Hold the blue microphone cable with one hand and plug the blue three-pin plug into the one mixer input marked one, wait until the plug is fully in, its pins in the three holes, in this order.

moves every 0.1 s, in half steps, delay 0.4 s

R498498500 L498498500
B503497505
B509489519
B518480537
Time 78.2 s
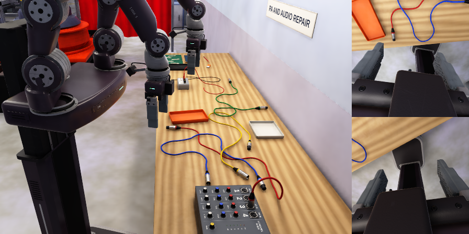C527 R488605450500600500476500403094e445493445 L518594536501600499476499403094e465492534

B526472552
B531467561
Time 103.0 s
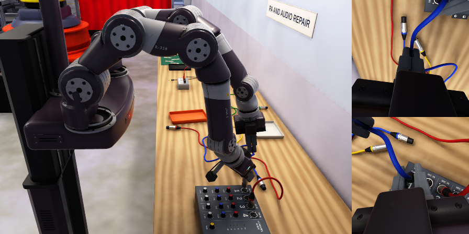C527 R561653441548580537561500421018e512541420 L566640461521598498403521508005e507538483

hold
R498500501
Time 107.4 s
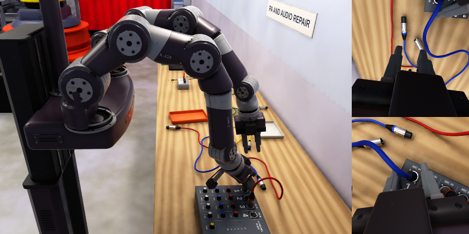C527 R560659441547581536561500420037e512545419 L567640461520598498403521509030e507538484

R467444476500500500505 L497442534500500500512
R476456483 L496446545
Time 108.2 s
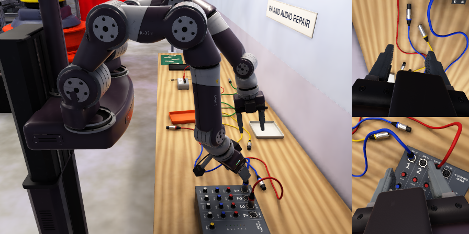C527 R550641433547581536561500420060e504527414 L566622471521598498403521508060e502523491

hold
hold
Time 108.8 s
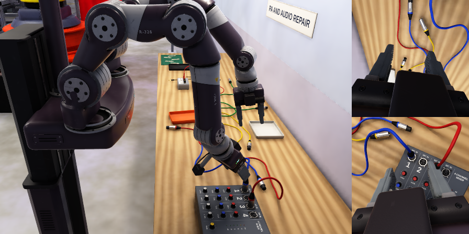C527 R550641433547581536561500420060e504527414 L566620474521598498403521508060e502522492

hold
hold
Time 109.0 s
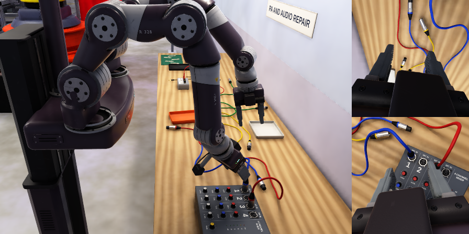C527 R550641433547581536561500420060e504527414 L566621474521598498403521508060e502522492

hold
hold
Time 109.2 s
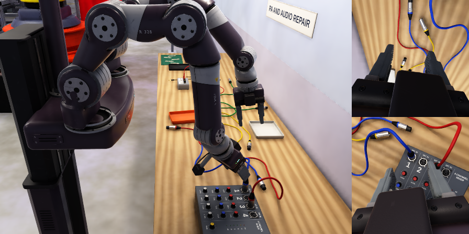C527 R550641433547581536561500420060e504527414 L566621474521598498403521508060e502522492

hold
hold
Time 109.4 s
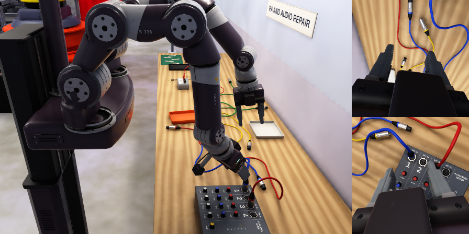C527 R550641433547581536561500420060e504527414 L566621474521598498403521508060e502522492

done
